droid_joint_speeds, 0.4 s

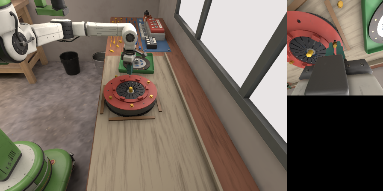R joints -92 75 90 85 -75 -89 -162, 686 370 135, 0 0 -100, 20 98 0, 13. Torso joints 544. Base. Camera 734 -451 696, 4 73 -68, 100 0 6

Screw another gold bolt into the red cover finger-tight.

[0.00, -0.03, 0.02, -0.01, 0.03, 0.02, 0.01, 0.92, 0.000, 0.000, 0.000, 0.000]
